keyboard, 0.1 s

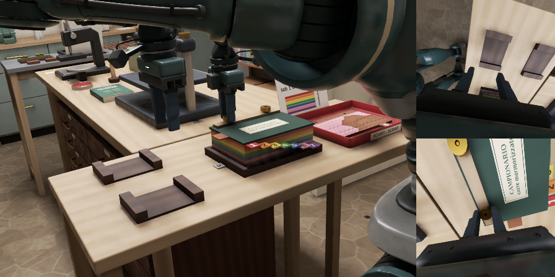R 25 320 1021, 0 100 1, 41 1 -91, 25. L -98 238 757, 0 100 0, -51 0 86, 50. Base. Camera 423, -3 35 94, 100 8 0

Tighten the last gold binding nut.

R> q4 z15
